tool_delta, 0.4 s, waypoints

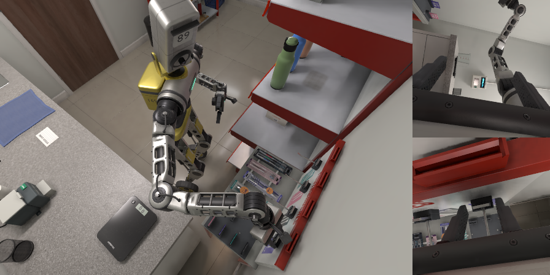R 197 761 51, 43 84 -34, -61 0 -79, 46. L 19 854 651, -13 -12 -98, 2 -99 12, 110. Base. Camera 1843, -5 86 51, 100 5 0

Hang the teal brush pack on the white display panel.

R434486462500501500526 L499499500500500500500 B500500500
